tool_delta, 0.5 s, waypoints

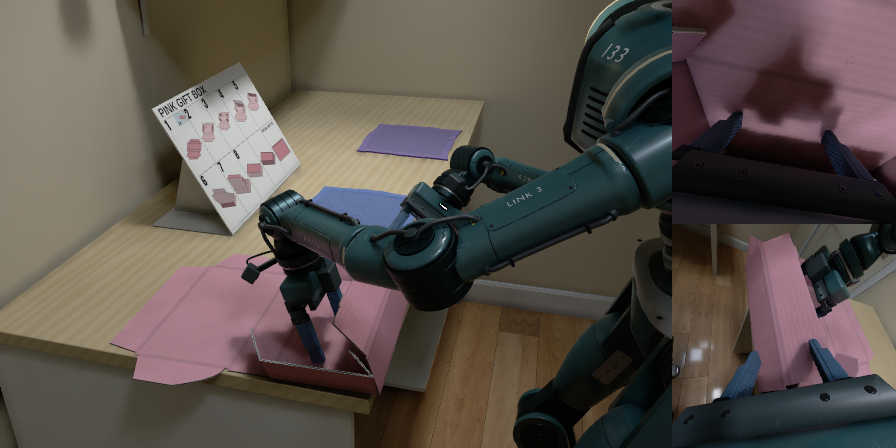R 101 556 1005, -62 60 -50, -77 -60 22, 67. L -24 624 885, 29 95 -9, 30 0 96, 110. Base. Camera 1441, -1 44 90, 100 2 0

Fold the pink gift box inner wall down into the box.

R492502512507495506503 L501498511500499501501
